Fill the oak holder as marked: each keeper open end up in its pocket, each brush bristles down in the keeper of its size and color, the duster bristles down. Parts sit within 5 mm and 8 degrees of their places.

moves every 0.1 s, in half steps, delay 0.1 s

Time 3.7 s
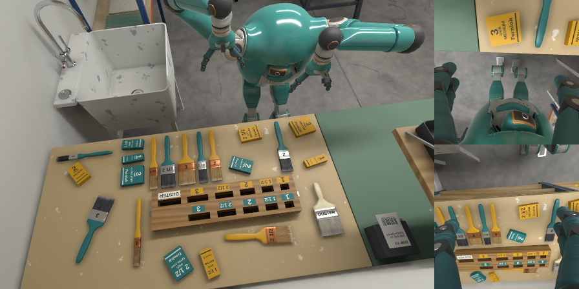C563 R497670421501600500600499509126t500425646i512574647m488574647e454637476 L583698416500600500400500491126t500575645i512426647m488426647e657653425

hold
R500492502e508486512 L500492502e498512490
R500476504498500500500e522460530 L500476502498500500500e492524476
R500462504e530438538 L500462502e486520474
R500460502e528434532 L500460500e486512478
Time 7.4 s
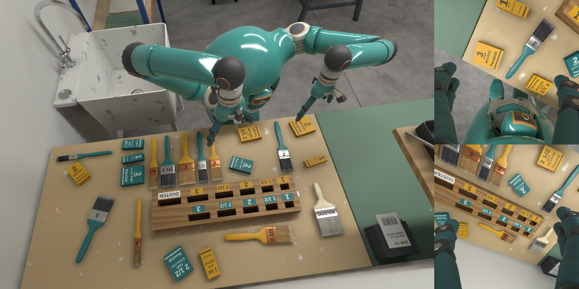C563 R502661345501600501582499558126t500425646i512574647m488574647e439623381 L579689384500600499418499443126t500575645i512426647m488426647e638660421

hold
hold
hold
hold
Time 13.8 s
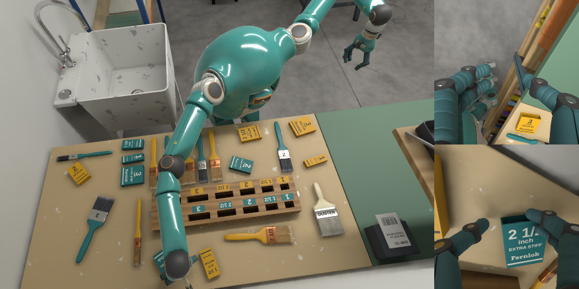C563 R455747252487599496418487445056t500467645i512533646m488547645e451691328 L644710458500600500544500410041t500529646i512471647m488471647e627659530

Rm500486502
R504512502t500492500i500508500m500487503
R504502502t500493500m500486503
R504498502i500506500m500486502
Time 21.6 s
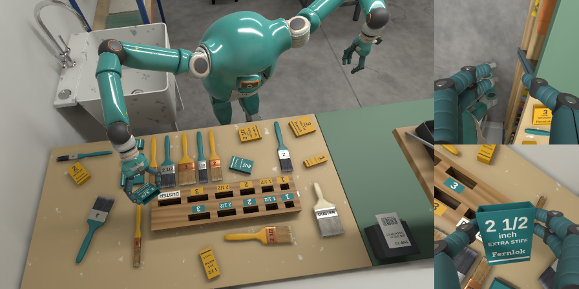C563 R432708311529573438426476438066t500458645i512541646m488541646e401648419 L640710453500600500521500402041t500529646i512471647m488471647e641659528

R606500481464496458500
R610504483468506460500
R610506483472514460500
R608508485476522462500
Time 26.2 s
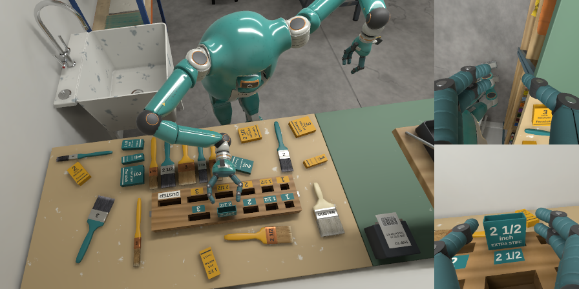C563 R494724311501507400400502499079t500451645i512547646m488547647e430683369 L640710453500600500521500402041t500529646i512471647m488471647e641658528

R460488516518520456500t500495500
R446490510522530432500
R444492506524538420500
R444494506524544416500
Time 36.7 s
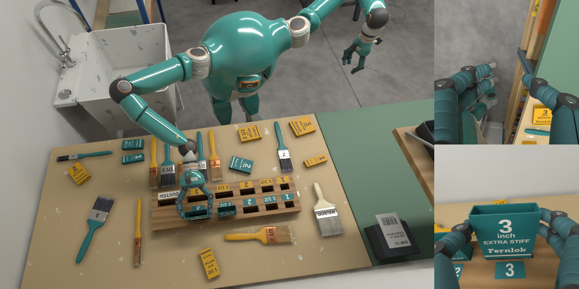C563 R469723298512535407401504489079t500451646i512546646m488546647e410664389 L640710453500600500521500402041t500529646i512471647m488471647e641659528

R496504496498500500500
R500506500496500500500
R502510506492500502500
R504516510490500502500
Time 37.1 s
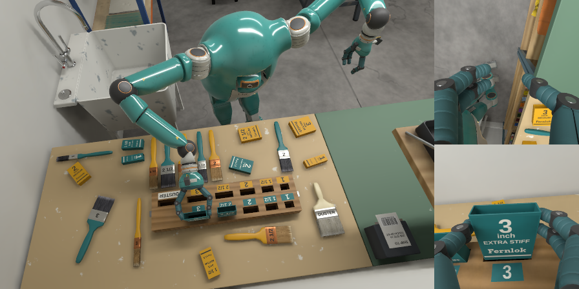C563 R468724297511534406401504489079t500451646i512546646m488546647e410665389 L640710453500600500521500402041t500529646i512471647m488471647e641659528

R504522512486500502500
R504524512486500504500
R504528510490500502500
R502526508494500500500
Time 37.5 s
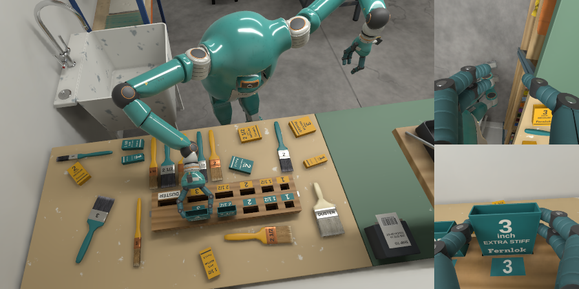C563 R469728299511525404401501489079t500451646i512546646m488546647e412667386 L640710453500600500521500402041t500529646i512471647m488471647e641659528

R502522504496500500500
R500514500
R500508500
hold
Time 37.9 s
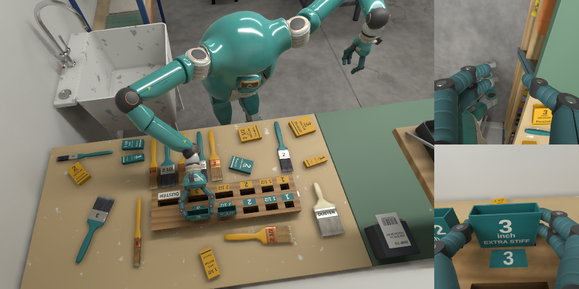C563 R469732300511522403401500489079t500451646i512546646m488546647e414669383 L640710453500600500521500402041t500529646i512471647m488471647e641659528

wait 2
R500502500t500503500i500498500m500498500
Rt500499500i500500501m500499500
R500500500t500498500i500502500m500502500
R500496504t500497500i500503500m500503500
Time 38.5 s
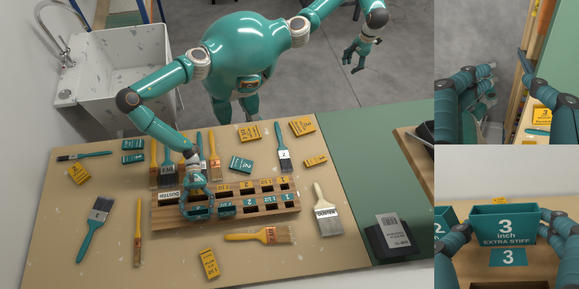C563 R469733300511522403401500489080t500450646i512547646m488547647e414669383 L640710453500600500521500402041t500529646i512471647m488471647e641659528

R500486512t500497500i500504500m500504500
R498476520t500498500i500503500
R496462532i500502500
R494454542500502498500t500507500i500496500m500496500
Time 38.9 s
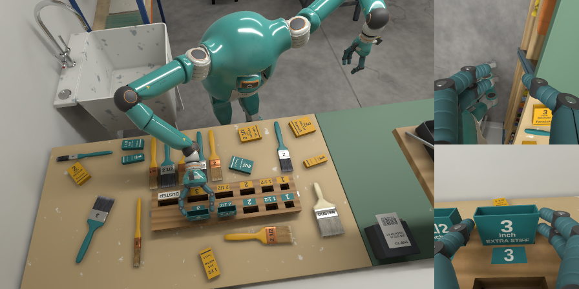C563 R469730303511522403401500489087t500447646i512551647m488550647e412668385 L640710453500600500521500402041t500529646i512471647m488471647e641659528

R488462540504504490500t500514500i500488500m500488500
R478478530508510480500i500488500m500488500
R468490522516520458500i500488500m500488500
R462496518524530436500t500503500i500488500m500488500
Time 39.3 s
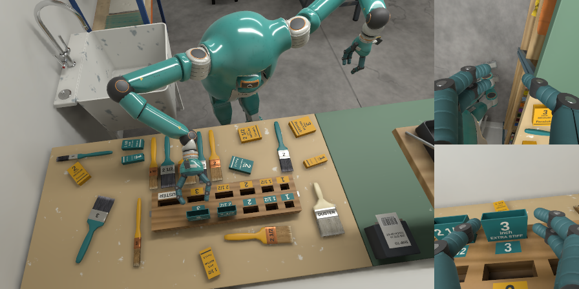C563 R466722311509524403401508493067t500458646i512542647m488542647e405666394 L640710453500600500521500402041t500529646i512471647m488471647e641659528

R458498516526538424500t500504500i500490500m500490500
R458500518528542420500t500510500i500495500m500495500
R458500518526546420500t500502500
R458502518524550422500t500505499i500495499m500495499e480508538
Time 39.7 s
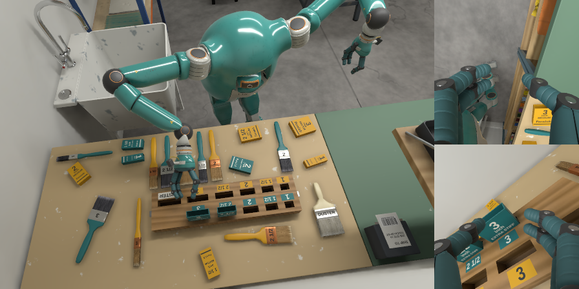C563 R457722315500540408421556524050t500464646i512531647m488530647e400665403 L640710453500600500521500402041t500529646i512471647m488471647e641659528

R456504522524556424500t500501500i500499500m500499500
R456504524524558426500t500505499i500498499m500497499
R452506528522562430500t500503500i500501500m500501500
R450508532518566432500i500498500m500498500
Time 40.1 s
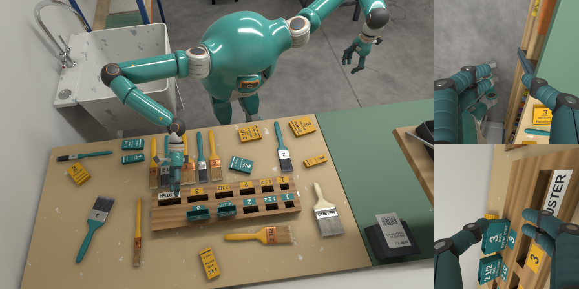C563 R448723320493558419480579558043t500468645i512528646m488528646e396667412 L640710453500600500521500402041t500529646i512471647m488471647e641658528

R450508534516568434500i500500501m500501500e484520538
R448506536516570436500e486524538
R448506538516572440500i500501500e488520536
R448506540516574444500e490520534
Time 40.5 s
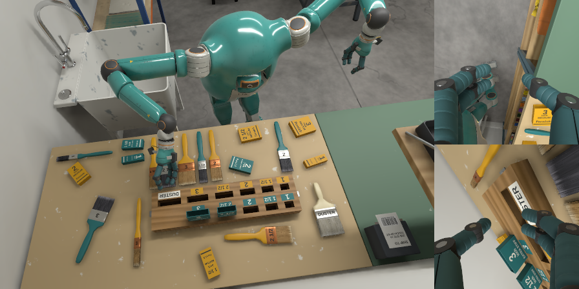C563 R438725327488571431541567562041t500470645i512528647m488528646e393671420 L640710453500600500521500402041t500529646i512471647m488471647e641658528

R448506542514578448500e492520530
R448506544512580452500e492520530
R448504546512582456500e494518528
R450504546512584460500e496516522
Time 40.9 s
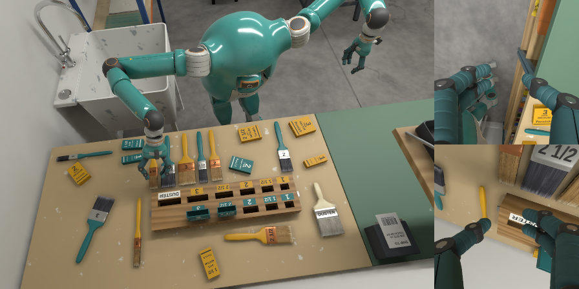C563 R426727337485585449593530521041t500470645i512529647m488529646e391675428 L640710453500600500521500402041t500529646i512471647m488471647e641658528

R452504546510584464500e498512520
R454502546510586468500e498514516
R456502546510588472500e498510514
R458502544508588478500e500504508
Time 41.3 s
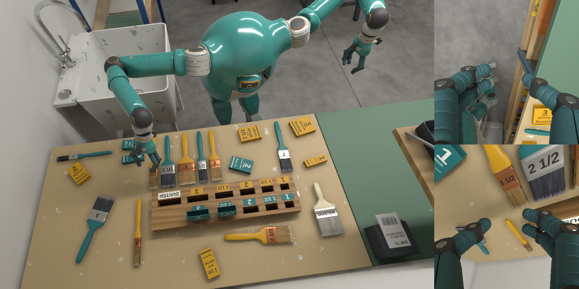C563 R416727347483592465595506468041t500470645i512529647m488529646e390679433 L640710453500600500521500402041t500529646i512471647m488471647e641659528

R456502546508592482500e500494510
R456504548508590486500e500482514
R456510552508580492500e500474524
R458518550506566496500e502476524
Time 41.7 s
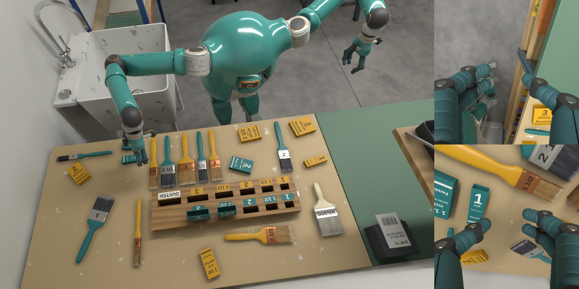C563 R406728359480597487547497412041t500470645i512529647m488529646e390678436 L640710453500600500521500402041t500529646i512471647m488471647e641658528

R470528536504540498500
R484534520
R494526508500502500500
hold
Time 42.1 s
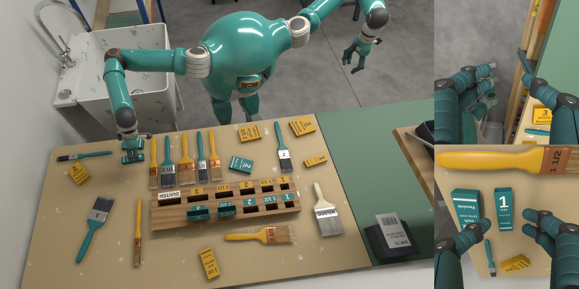C563 R399733367480598496517500401041t500470645i512529647m488529646e390675441 L640710453500600500521500402041t500529646i512471647m488471647e641659528

hold
hold
R500510500
R498524500
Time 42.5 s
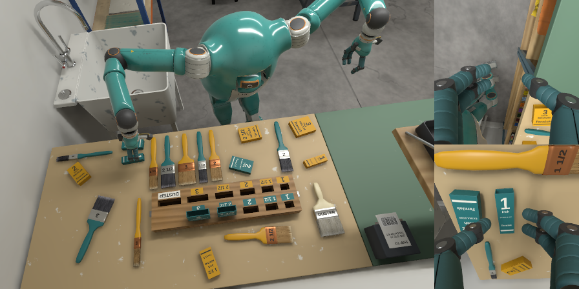C563 R399735367480598496517500401041t500470645i512529647m488529646e390675441 L640710453500600500521500402041t500529646i512471647m488471647e641659528

R496538502
R496546502e502482494
R498546500e504468486
R500540500e504472486
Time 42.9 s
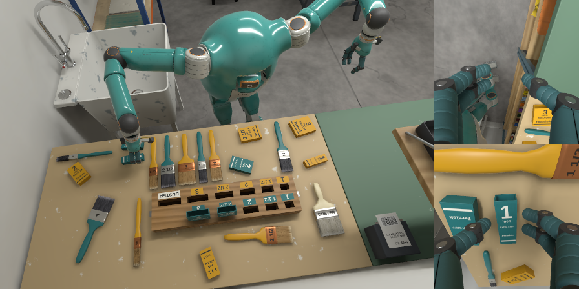C563 R398744368479598496517500401041t500470645i512529647m488529646e390673441 L640710453500600500521500402041t500529646i512471647m488471647e641659528

R500532500e504486486
R500522500500498500500
R500510500
R502502500500500500500
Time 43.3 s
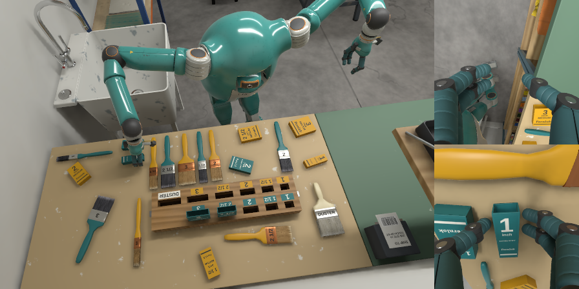C563 R398749368479598497517500401041t500470645i512529647m488529646e391669438 L640710453500600500521500402041t500529646i512471647m488471647e641659528

hold
Rt500504500i500496500m500497500
Rt500512500i500488500m500489500
hold
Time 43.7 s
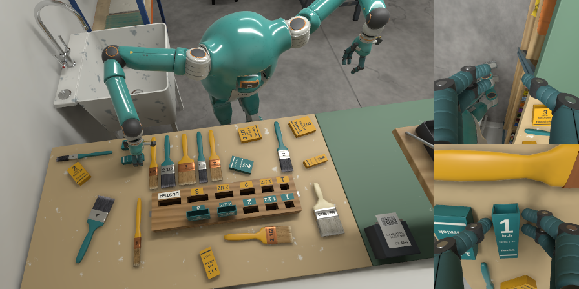C563 R399750368479598497517500401040t500471645i512528646m488528646e391669438 L640710453500600500521500402041t500529646i512471647m488471647e641659528

Rt500502500i500498500m500498500
Rt500504498i500497499m500498499
hold
Rt500507498i500494499m500495499
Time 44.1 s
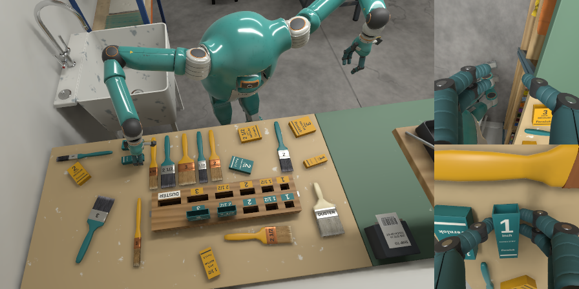C563 R399750368479598496517500401030t500476646i512523647m488523647e391669438 L640710453500600500521500402041t500529646i512471647m488471647e641659528

hold
hold
R506482496502498500500
R518462490504492500500
R544450478508474502500t500505499i500495499
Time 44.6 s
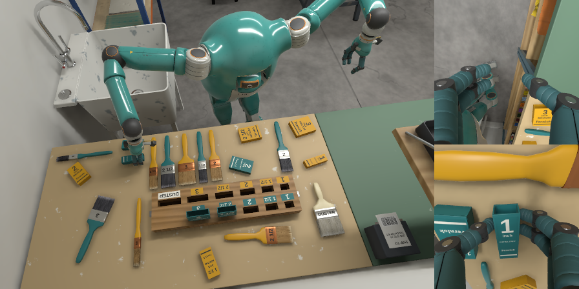C563 R399748367480598497517500402028t500477645i512523647m488523647e391669438 L640710453500600500521500402041t500529646i512471647m488471647e641659528

R570450468514452502500t500504499i500496499m500497499e504496450
R586456460514434502500e508496436
R590466457510422502500e510492438
R588472461508416502500e512492444
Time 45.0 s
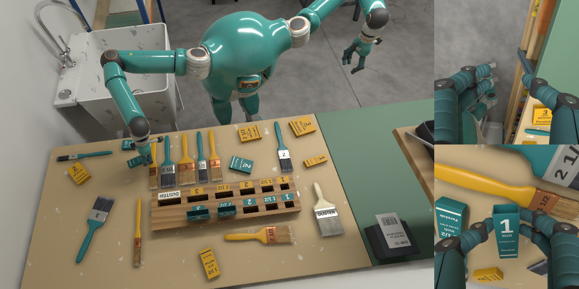C563 R410739362479598498542507410029t500477646i512522647m488523647e392668428 L640710453500600500521500402041t500529646i512471647m488471647e641659528

R588476463506416504500e516492442
R590478463502416506500t500506498m500496499e518492444
R594478461498416506500i500495498
R596480461496418508500m500495499
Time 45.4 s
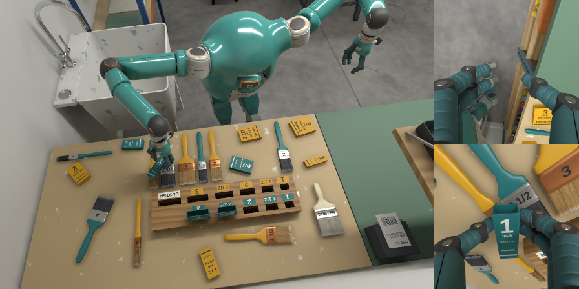C563 R432732353480597489590513459029t500477646i512522647m488523646e395666416 L640710453500600500521500402041t500529646i512471647m488471647e641659528

R596480461494418512500
R596482463492420516500
R598482463492424516500
R602482463492424520500m500496499
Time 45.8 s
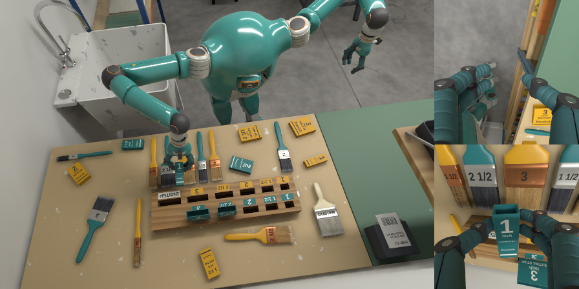C563 R452728344484595474596521518028t500477645i512522647m488522647e401663402 L640710453500600500521500402041t500529646i512471647m488471647e641659528

R602482463490424522500t500505499i500496499m500497499
R600482463488426526500m500496499e560482436
R602482463486428528500t500506499i500495499
R602482465484428530500t500507498
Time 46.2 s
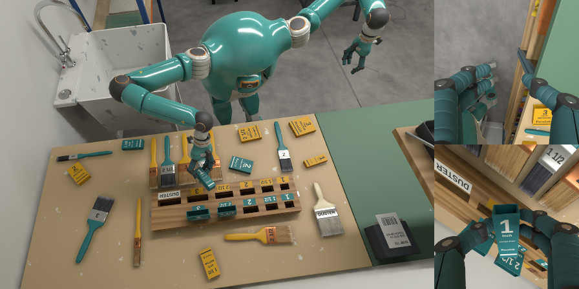C563 R474724336487590459567538564029t500477646i512522647m488522647e413660387 L640710453500600500521500402041t500529646i512471647m488471647e641659528

R598486467484430534500
R598486467484432538500
R598486467482432540500t500506498e580486456
R596486467480434542500e580484464
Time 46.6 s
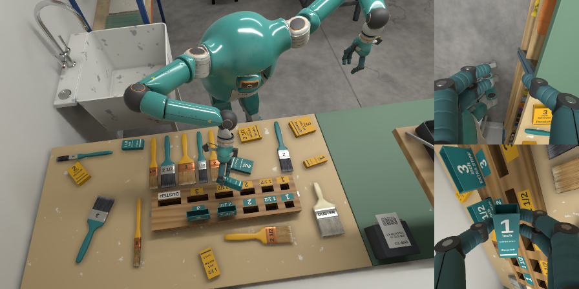C563 R496720328491582443514557581028t500477646i512523647m488523647e430657375 L640710453500600500521500402041t500529646i512471647m488471647e641659528

R594486469478434546500
R592488471476436550500
R592488471474438554500
R590490473472440556500
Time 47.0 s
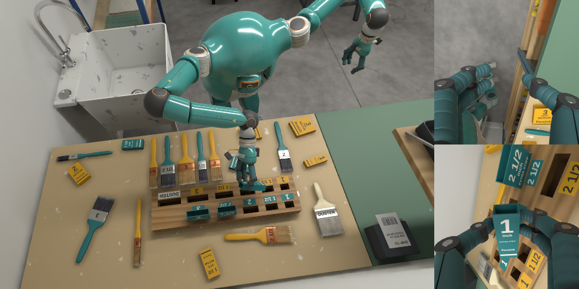C563 R517717321497570428455563563028t500477645i512523647m488523647e448655367 L640710453500600500521500402041t500529646i512471647m488471647e641659528

R588492473470442560500
R588494473466446562500e592486495
R590494473464450562500e594490499
R588498473466458556500
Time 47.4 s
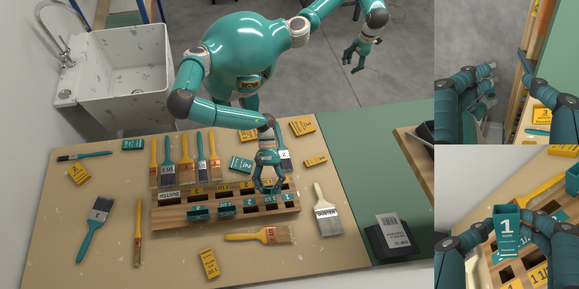C563 R537715314504552415412542521028t500477645i512523647m488523647e467653365 L640710453500600500521500402041t500529646i512471647m488471647e641659528

R582506476470468548500
R564516478480480532500
R540522482490490514500
R518514490t500505499i500495499
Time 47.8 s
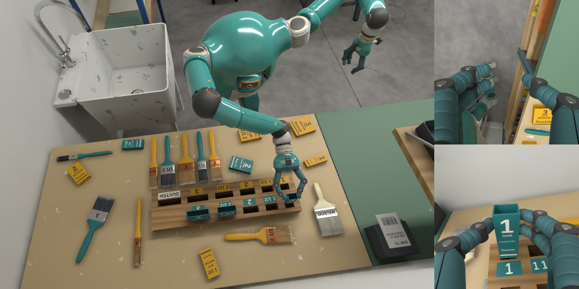C563 R553715309510537408401511494028t500477645i512523647m488523647e485655365 L640710453500600500521500402041t500529646i512471647m488471647e641658528

R504504498500498500500t500504499i500496499
hold
Rm500497499
R498502500
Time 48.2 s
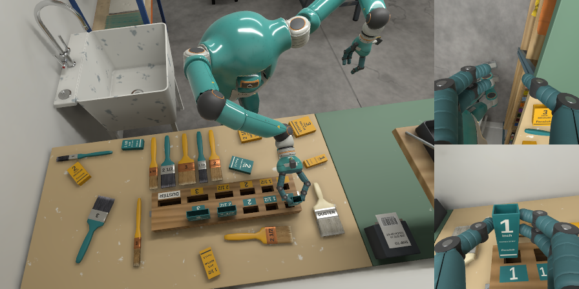C563 R557718307512535407401507490029t500477646i512522647m488522647e487657365 L640710453500600500521500402041t500529646i512471647m488471647e641658528

R494512502500500498500
R492520502
R494520502
R498516502
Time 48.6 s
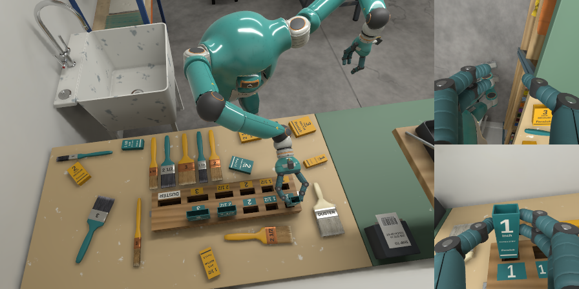C563 R555720308512535407401508490029t500477646i512522647m488523646e487658365 L640710453500600500521500402041t500529646i512471647m488471647e641658528

R500512500
R498508498500502500500
R496506496
R496504494
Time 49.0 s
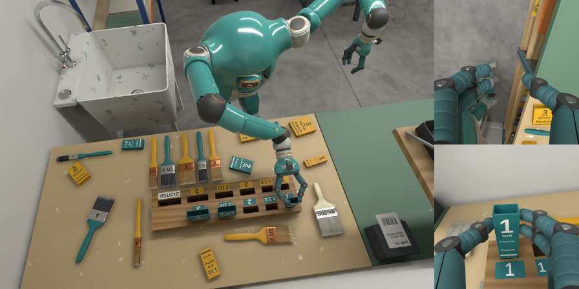C563 R555723308511535407401508491029t500477646i512522647m488523646e487660364 L640710453500600500521500402041t500529646i512471647m488471647e641658528

R496502496498500500500
R500504500496500502500
R504510506492500504500
R506516510488500506500
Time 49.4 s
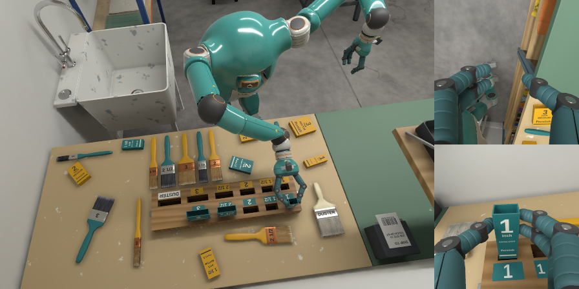C563 R555724307511533406401507491029t500477646i512522647m488522646e488660364 L640710453500600500521500402041t500529646i512471647m488471647e641658528

R506522514486500506500
R506526514486500506500
R506526510488500506500
R504526506492500504500
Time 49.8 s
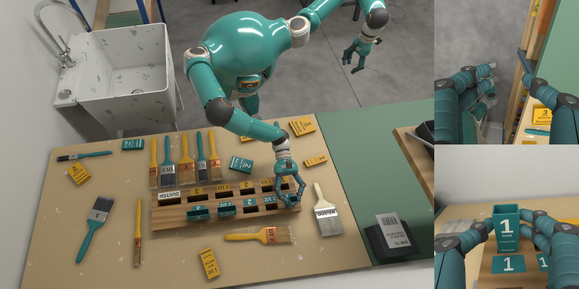C563 R556728310510524403400501490029t500477646i512522647m488523646e493665364 L640710453500600500521500402041t500529646i512471647m488471647e641658528

R502522504
R500514500
R500508500
R500504500
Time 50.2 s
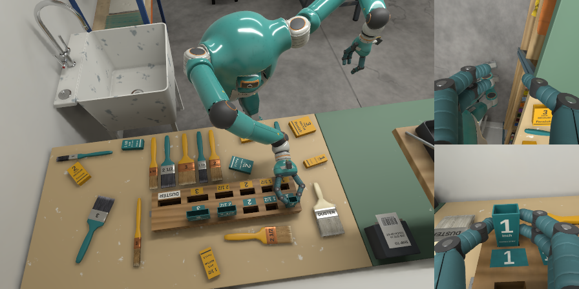C563 R556732310509522403400500490029t500477646i512522647m488523646e496669364 L640710453500600500521500402041t500529646i512471647m488471647e641658528

hold
hold
Rt500502500i500498500m500498500
R500502500t500499500i500499500m500499500
R500500500t500499500i500502500m500502500
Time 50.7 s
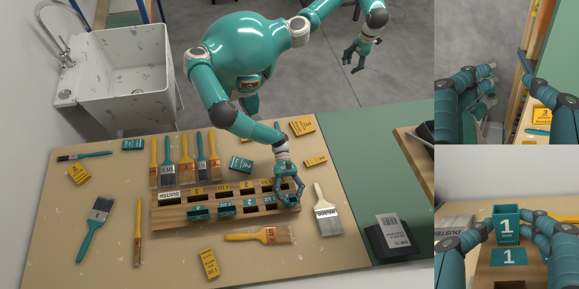C563 R556732310509522403400500490029t500476646i512523647m488523647e496669364 L640710453500600500521500402041t500529646i512471647m488471647e641658528

R500496504t500497500i500503500m500503500
R498486512t500497500i500504500m500504500
R498476520m500502500
R496462532i500501500
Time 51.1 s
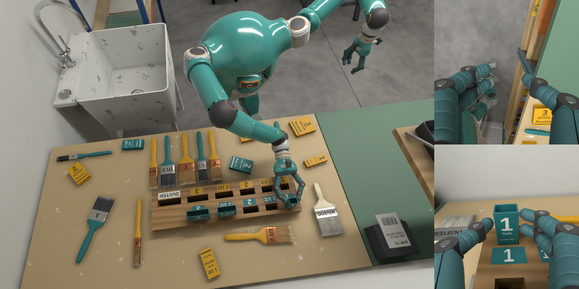C563 R556731311510522403400500490035t500474646i512525647m488525647e496668364 L640710453500600500521500402041t500529646i512471647m488471647e641658528

R494454542t500497500i500503500m500503500
R484462540500492498500t500491500i500508500m500509500
R470480532500482496500
R444490524504468486500
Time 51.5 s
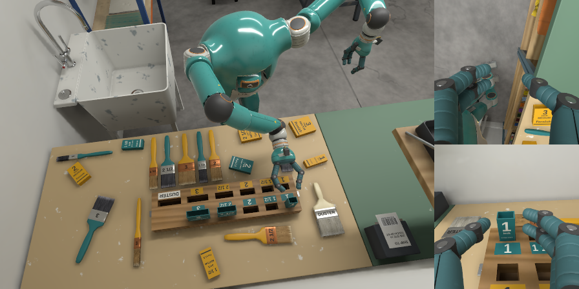C563 R554723320514522403401501486047t500467646i512531647m488531647e493661365 L640710453500600500521500402041t500529646i512471647m488471647e641658528

R420494522510456478500
R408496521518452474500e314476507
R410498521524452474500e302486531
R410500521530456476500
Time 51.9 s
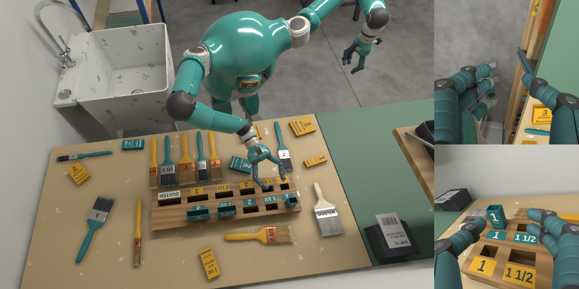C563 R540721325542524413409516461054t500464646i512534647m488535647e463655364 L640710453500600500521500402041t500529646i512471647m488471647e641658528

R410502521536460482500
R410504521538464488500
R408506521538468492500
R418504518534476496500
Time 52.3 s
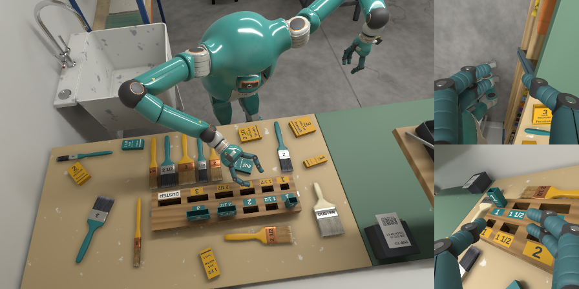C563 R520722331572536440431544443054t500464646i512534647m488535647e423657380 L640710453500600500521500402041t500529646i512471647m488471647e641659528

R432504516528482500500
R442502514524484502500
R442500516524486502500
R434504520528488504500
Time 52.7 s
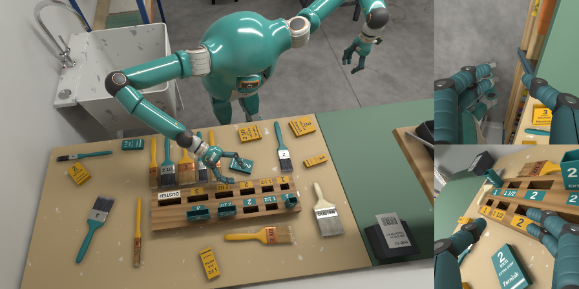C563 R507722334579544457438555444054t500464646i512534647m488535647e405663396 L640710453500600500521500402041t500529646i512471647m488471647e641659528

R424512520530492508500
R414508526534492508500e468524556
R400506535538494510500e472512558
R388504541540500514500
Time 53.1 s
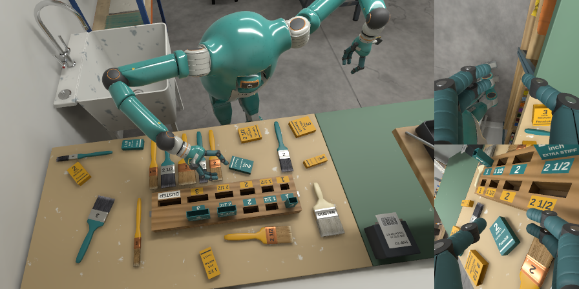C563 R488724340579556476440566455054t500464646i512534647m488535647e397670408 L640710453500600500521500402041t500529646i512471647m488471647e641659528

R386504543542508516500
R384504545542516516500
R384506547542522518500
R386506549540528518500
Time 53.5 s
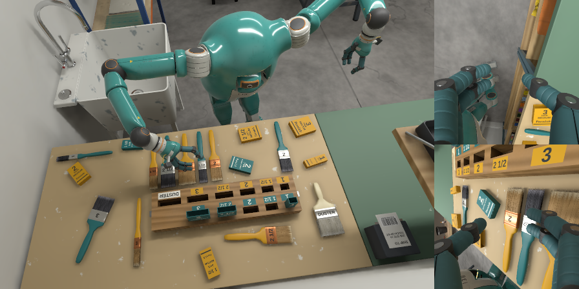C563 R462725350571570489430569481054t500464646i512534647m488535647e392672422 L640710453500600500521500402041t500529646i512471647m488471647e641659528

R386504549540534518500e492498560
R390504549540540518500e496494556
R392504547540548520500e500484552
R394504547540554520500e502478548
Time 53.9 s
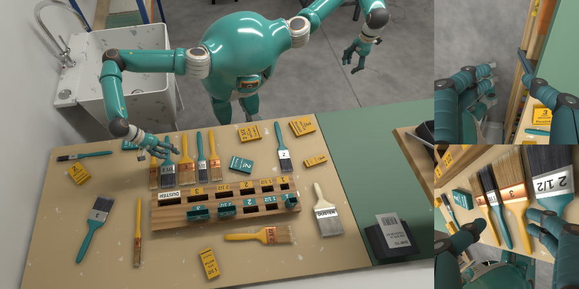C563 R440726359561579494422561515054t500464646i512534647m488535647e390671435 L640710453500600500521500402041t500529646i512471647m488471647e641659528

R396504547540556518500
R398504547542560516500
R396504547542564516500
R396504547540566516500e510472520
